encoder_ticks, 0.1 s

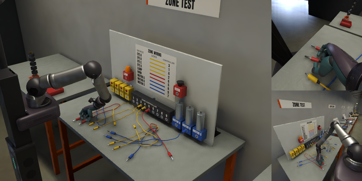R joints 41 72 37 100 -15 56 -93, 338 6 11, -46 -9 -88, -19 98 0, 13, tips 17 27 107, 18 67 108, 6 43 74, -10 40 66, -22 39 60. Torso joints 798. Base. Camera -443 -1529 1077, 56 70 -45, 77 -64 -2
2517,2873,2464,3181,1875,2690,991,13,17,27,107,18,67,108,6,43,74,-10,40,66,-22,39,60,798,0,0,2048

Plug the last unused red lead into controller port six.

2514,2892,2454,3175,1866,2676,985,13,17,27,107,17,67,108,6,43,74,-10,40,65,-21,39,60,798,0,0,2048
